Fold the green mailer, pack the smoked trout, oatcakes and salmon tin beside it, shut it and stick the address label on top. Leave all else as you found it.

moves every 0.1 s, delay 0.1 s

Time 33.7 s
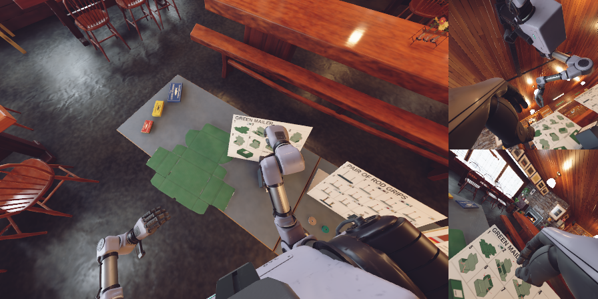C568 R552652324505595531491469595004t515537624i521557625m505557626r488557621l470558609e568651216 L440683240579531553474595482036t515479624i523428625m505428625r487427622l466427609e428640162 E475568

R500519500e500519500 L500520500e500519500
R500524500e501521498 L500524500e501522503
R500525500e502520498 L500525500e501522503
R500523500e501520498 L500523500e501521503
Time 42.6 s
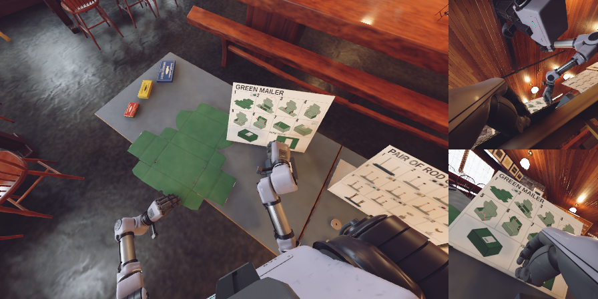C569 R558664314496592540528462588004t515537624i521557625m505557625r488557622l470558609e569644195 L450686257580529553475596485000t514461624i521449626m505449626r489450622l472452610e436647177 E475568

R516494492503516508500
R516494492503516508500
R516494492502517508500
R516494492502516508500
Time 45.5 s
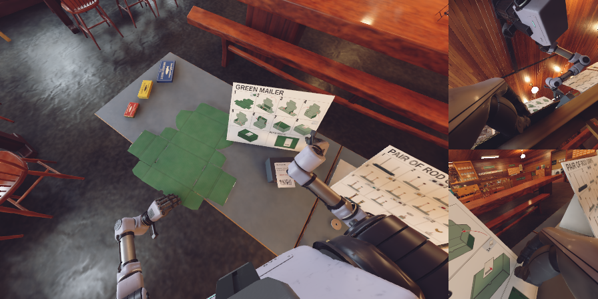C568 R605660326498571570599511492008t522539624i522564627m505560627r488558622l470558609e624631226 L450686257580529553475596485000t514461623i521449626m505448626r489450622l472452610e436647177 E475568

Rt522551458i507560470m500575477r493573479l489549487
Rt498542464i504532476m500548476r494557473l489549480
Rt493523479m500519485l493532480
Rt497507493i500500499m500505496
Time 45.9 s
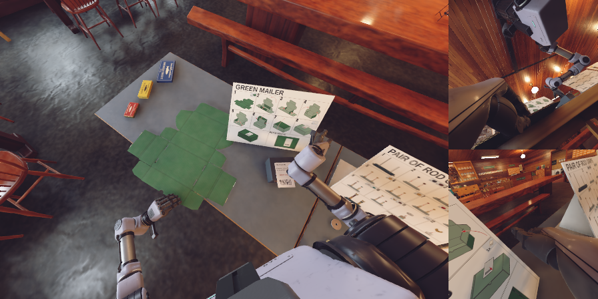C568 R605660326498571570599511492036t568586589i529637605m505638616r482623615l461597604e624631226 L450686257580529553475596485000t514461623i521449626m505448626r489450622l472452610e436647177 E475568

Rt501500499i498484509m500492506r500499501l499504496
Rt502498502i496461512m500468513r502480512l502493505
Rt502497503i495449505m500447508r504457513l506473511
Rt502496503i496458494m500450498r505448504l509459506
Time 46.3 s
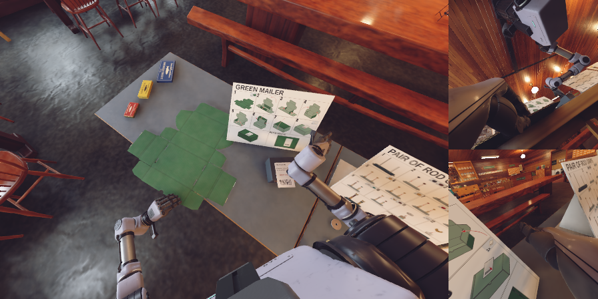C568 R605660326498571570599511492015t562599577i528623611m505637615r481637604l457618590e624631226 L450686257580529553475596485000t514461623i521449626m505448626r489450622l472452610e436647177 E475568

Ri498479493r504458494l508460497
Rm500489496 Lt507463478m500510495r500504498
Ri500497498m500495497r501491496l502490495
Rl501497498
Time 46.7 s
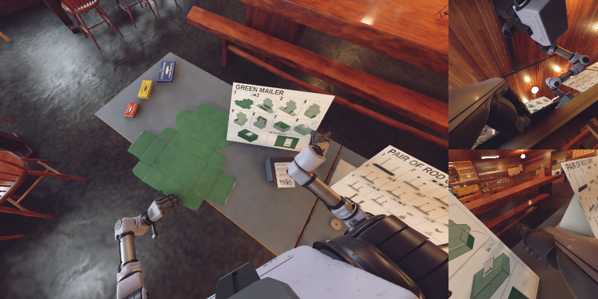C568 R605660326498571570599511492000t564596579i524582606m505588613r486581607l466572593e624631226 L450686257580529553475596485000t514461623i521449626m505448626r489450622l472452610e436647177 E475568

hold
Ri499492496m500490495r501491496l501493496
Ri499487493m500485492r501486492l502489493
Ri499490494m500489494r501490494l502492495
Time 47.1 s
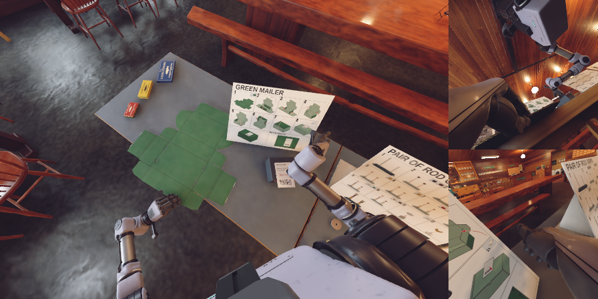C568 R605660326498571570599511492000t564596579i524576603m505580609r486574604l468565589e624631226 L450686257580529553475596485000t514461623i521449626m505448626r489449622l472452610e436647177 E475568

Ri500497498m500496498r500497498l500497498
Rt498501500i500497498m500497498r500497498l500498498
Rt500500501
hold
Rt501500500l500499500
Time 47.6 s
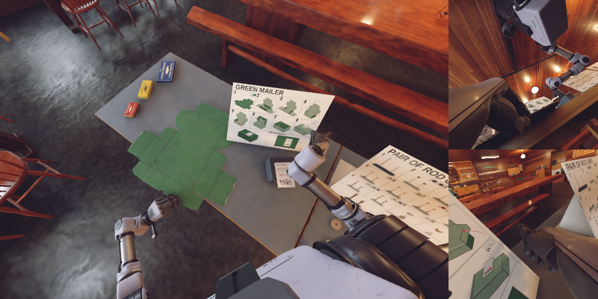C568 R605660326498571570599511492000t563596580i523567597m505570603r487565598l469558584e624631226 L450686257580529553475596485000t514461623i521449626m505448626r489449622l472452610e436647177 E475568

hold
hold
Rt504490505l501495502
Rt501491505
Rt509485508l501494502 Lt508462477i498524487
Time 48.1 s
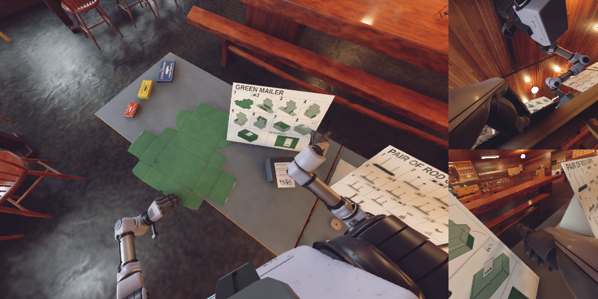C568 R605660326498571570599511492000t565595580i523567597m505569603r487564597l469557584e624631226 L450686257580529553475596485000t514461623i521449626m505448626r489449622l472452610e436647177 E475568

Rt523463513l499503504
Rt521462514l498509505
Rt514460512l498509505
Rt502467510l498510504
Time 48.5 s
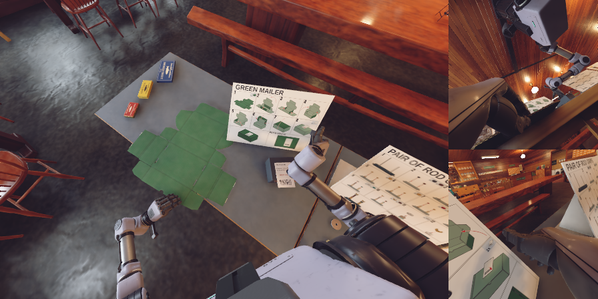C568 R605660326498571570599511492000t585562595i523567597m505569603r487564597l470556589e624631226 L450686257580529553475596485000t515461623i521449626m505448626r489450622l472452610e436647177 E475568

Rt498468509l498510504
Rt494466507l498511503
Rt491467505l498511502
Rt488467503l498511502
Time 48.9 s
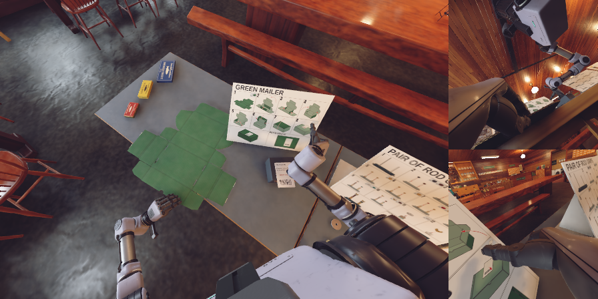C568 R605660326498571570599511492030t585523607i523567597m505569603r487564597l467569595e624631226 L450686257580529553475596485000t515461623i521449626m505448626r489450622l472452610e436647177 E475568

Rt485476504
Rt496487499l501495503
Rt484493505l501495504
Rt482496507
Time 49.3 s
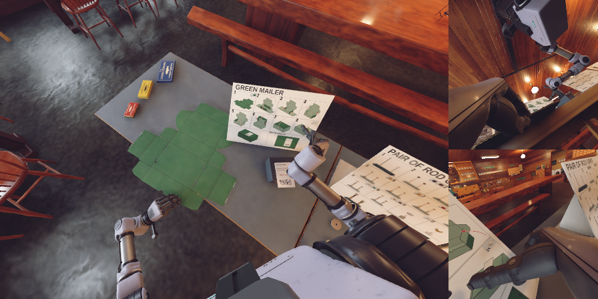C568 R605660326498571570599511492062t571490611i523567597m505569603r487564597l465578597e624631226 L450686257580529553475596485000t515461623i521449626m505448626r489450622l472452610e436647177 E475568

Rl499505502
Rt482498506l497513500
Rt481500505l497513499 Lr500503499
Rt481500504l497513498
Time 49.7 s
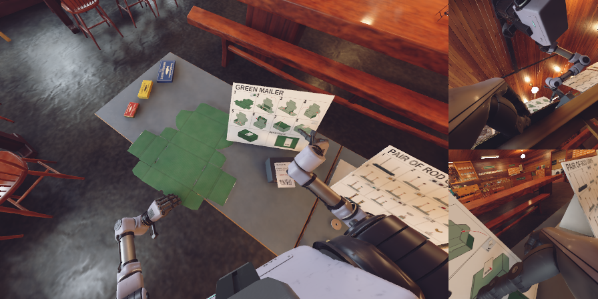C568 R605660326498571570599511492067t552486618i523567597m505569603r487564597l465579601e624631226 L450686257580529553475596485000t515461623i521449626m505448626r489450622l472452610e436647177 E475568

Rt481501503l497513497
Rt481501502l497513496
Rt482501501l498511496
Rl498508497
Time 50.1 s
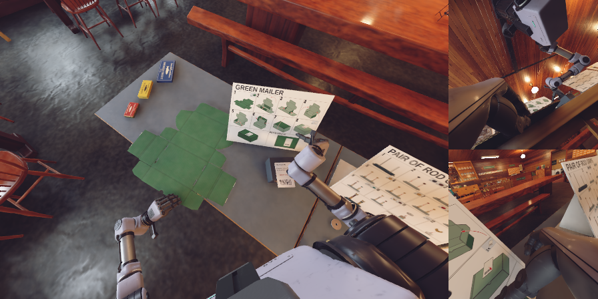C568 R605660326498571570599511492066t527487623i523567597m505569603r487564597l461597598e624631226 L450686257580529553475596485000t515461623i521449626m505448626r489449622l472452610e436647177 E475568

Rl499506498
Rl499505499
Rl499504499
Rt500497499l501496505
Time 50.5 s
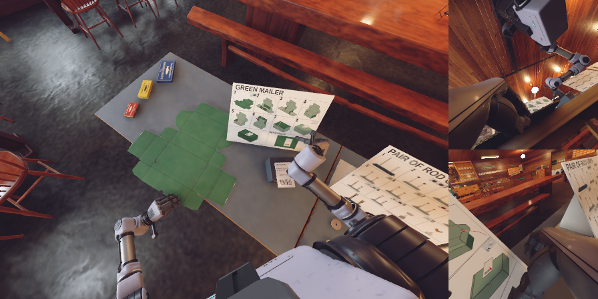C568 R605660326498571570599511492065t515488623i523567597m505569603r487564597l459606594e624631226 L450686257580529553475596485000t515461623i521449626m505448626r489449622l472452610e436647177 E475568

Rt501487495l501496505
Rt502482492l499505497
Rt502484492l498510494
Rl498510493
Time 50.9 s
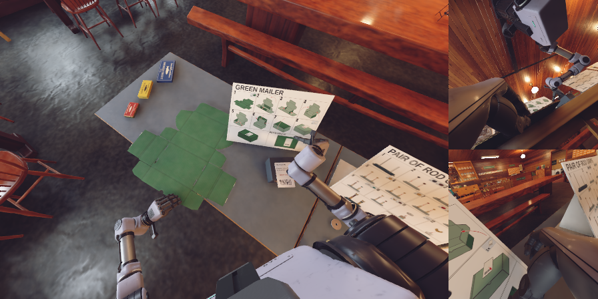C568 R605660326498571570599511492075t517478619i523567597m505569603r487564597l459607596e624631226 L450686257580529553475596485000t515461623i521449626m505448626r489449622l472452610e436647177 E475568

Rl499506497
Rt500497498l499504497
Rl499504497
Rl499504496
hold
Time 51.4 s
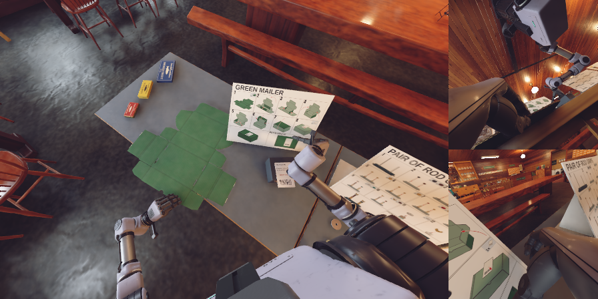C568 R605660326498571570599511492084t517469614i523567597m505569603r487564597l457616590e624631226 L450686257580529553475596485000t515461623i521449626m505448626r489449622l472452610e436647177 E475568

Rl499503498
hold
Rl500502499
hold
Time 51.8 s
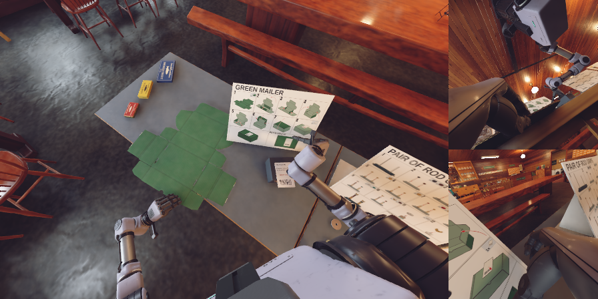C568 R605660326498571570599511492084t517469614i523567597m505569603r487564597l456622586e624631226 L450686257580529553475596485000t515461623i521449626m505448626r489449622l472452610e436647177 E475568

L500500499
R497500502500499500500l500500499 L499500498 B500500497
R493500505500498500500 L497501496500499500500 B500500493
R489501507500498500500l500500499 L494501494500497500500 B499500489
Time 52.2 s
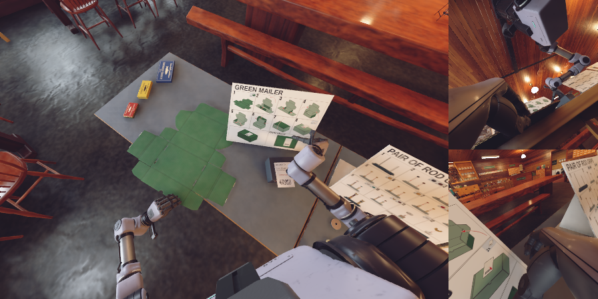C568 R604660326497571570599511493084t517469614i523567597m505569603r487564597l456622586e623632227 L450686256580529553475596485000t515461623i521449626m505448626r489449622l472452610e436647177 E475568

R486501509500497500500 L493501493499497500500 B498500485
R483500511500496500500l500500501 L492500491499497501500 B498500482
R482500512500496500500 L492500490499496501500 B499500480
R482500511500497500500 L492501490499496500500 B499500481
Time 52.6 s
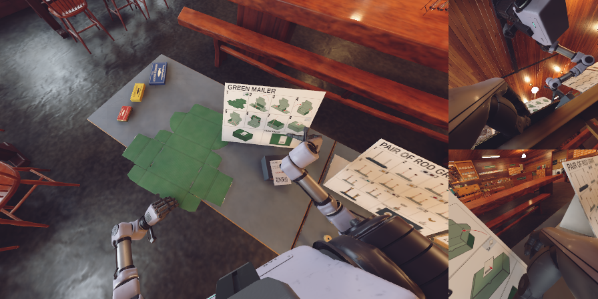C568 R597660331493571570599511498084t517469614i523567597m505569603r487564597l456623585e614638228 L446686253577529557476596484000t515461623i521449626m505448626r489449622l472452610e435646173 E475568

R482500510500497500500 L493501491500497500500 B498500482
R485500509500497500500l500501499 L494500493500497500500 B498500484
R489500506500497500500 L495500494 B499500488
R493500504 L497501496499499500500 B499500493
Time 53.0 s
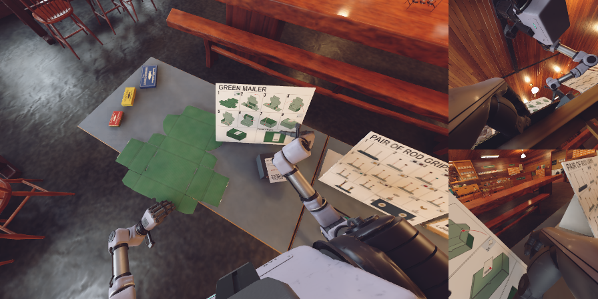C569 R590660335490572569599511503084t517469614i523567597m505569603r487564597l456623585e603645230 L443686250574529561477596483000t515461623i521449626m505448626r489449622l472452610e433644169 E475568

L499501498499499501500
Rl500500499
hold
Rl500501499 Lt506462477m500509496
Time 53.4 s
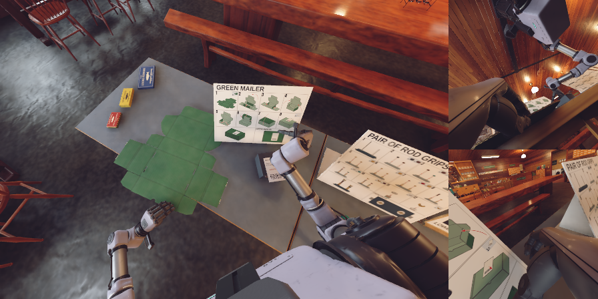C568 R589660336489571569599511504084t517469614i523567597m505569603r487564597l456622585e600646230 L443686249573529561477596482000t515461623i521449626m505448626r489449622l472452610e433644168 E475568

Rl499503497
hold
Rl500501499
Rl500501499
hold
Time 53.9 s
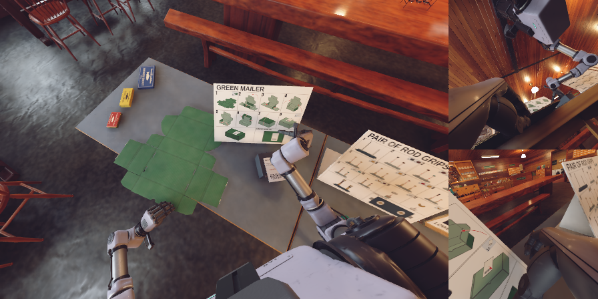C568 R589660336489571569599511503084t517469614i523567597m505569603r487564597l455623584e600646230 L443686249573529561477596482000t514461623i521449626m505448626r489449622l472452610e433644168 E475568

hold
L500500500500500500500
R503499503503497502500l500499500
R509498509507492505500
R514498514509489507500l500498502
